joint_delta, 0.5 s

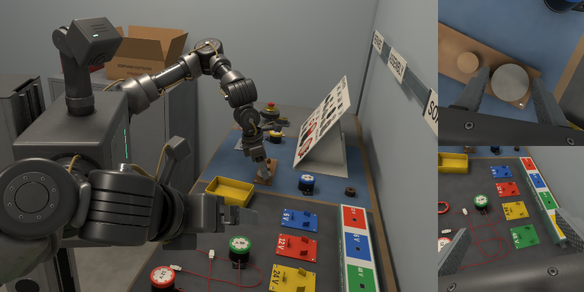R joints 74 105 -25 131 -56 41 -98, 349 -393 289, 58 61 -54, 81 -45 37, 110. L joints 116 30 -115 113 -65 -5 -15, 567 204 34, 36 -4 -93, -11 -99 0, 55. Torso joints 595. Base. Camera 301 -847 633, 9 90 -43, 100 -8 4

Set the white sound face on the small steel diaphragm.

L500500500500500500500488 B500500500
